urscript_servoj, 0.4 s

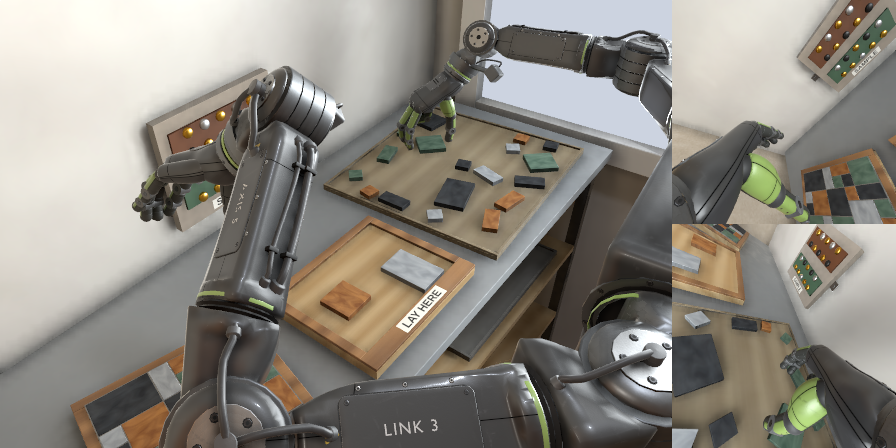R joints 80 62 -80 70 113 -63 -48, 556 -375 67, 0 2 -100, 65 76 2, 71, tips 15 4 125, 24 90 125, 6 90 126, -10 40 66, -22 39 59. L joints 95 49 -64 112 55 -104 44, 513 258 274, 14 29 -95, -99 0 -15, 96, tips 15 12 123, 21 -106 124, 4 -106 125, -13 -107 122, -28 -104 102. Torso joints 367. Base. Camera 45 570 701, 50 -60 -63, -80 -60 -5
servoj([1.4039, 1.0781, -1.3882, 1.2260, 1.9682, -1.1056, -0.8293]) # right
rq_move(66) # right
set_thumb([0.015, 0.004, 0.125]) # right
set_index([0.024, 0.090, 0.125]) # right
set_middle([0.006, 0.090, 0.126]) # right
set_ring([-0.010, 0.040, 0.066]) # right
set_little([-0.022, 0.039, 0.059]) # right
servoj([1.6564, 0.8573, -1.1087, 1.9481, 0.9639, -1.8150, 0.7684]) # left
rq_move(0) # left
set_thumb([0.015, 0.012, 0.123]) # left
set_index([0.021, -0.106, 0.124]) # left
set_middle([0.004, -0.106, 0.125]) # left
set_ring([-0.013, -0.107, 0.122]) # left
set_little([-0.028, -0.104, 0.102]) # left
set_torso([0.367])
set_base([0.000, 0.000, 0.0000])

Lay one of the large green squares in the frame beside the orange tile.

servoj([1.3704, 0.9989, -1.3523, 0.9361, 1.9711, -1.1237, -0.9360]) # right
set_thumb([0.015, 0.003, 0.125]) # right
set_middle([0.006, 0.089, 0.126]) # right
set_ring([-0.010, 0.040, 0.065]) # right
set_little([-0.021, 0.039, 0.059]) # right
servoj([1.6570, 0.8572, -1.1084, 1.9486, 0.9645, -1.8159, 0.7684]) # left
set_base([0.000, 0.000, 0.0002])
